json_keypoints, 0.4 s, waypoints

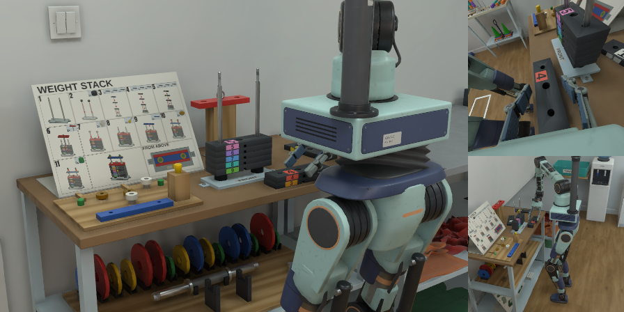R 321 -88 32, 1 80 -60, 100 -1 -1, 75. Base. Camera -869 951 502, 79 -55 -27, -57 -82 0
{"arm": {"points": [320.0, -183.5, 103.7, 273.4, -87.0, 31.9, 368.1, -88.2, 31.3]}, "base": [0.0, 0.0, 0.000]}

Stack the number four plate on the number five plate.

{"arm": {"points": [320.0, -183.5, 103.7, 294.5, -87.2, 31.8, 347.0, -87.9, 31.4]}, "base": [0.2, -0.2, 0.000]}
